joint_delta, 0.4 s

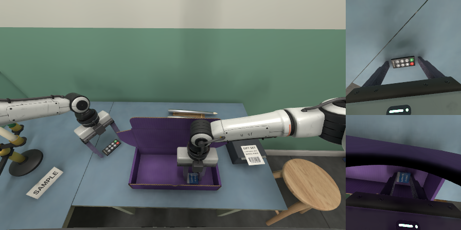R joints 73 26 -107 107 -102 72 -95, 313 -79 769, -17 0 -99, -2 -100 0, 45. L joints 80 49 -112 84 97 -61 84, 454 290 765, -11 -14 -99, 80 -60 0, 102. Torso joints 390. Base. Head 0 50. Camera 147 0 1355, 64 0 -77, 0 -100 0

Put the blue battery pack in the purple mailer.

R500500500501500500500515 L500501500501500500501469 B500500500 E501500
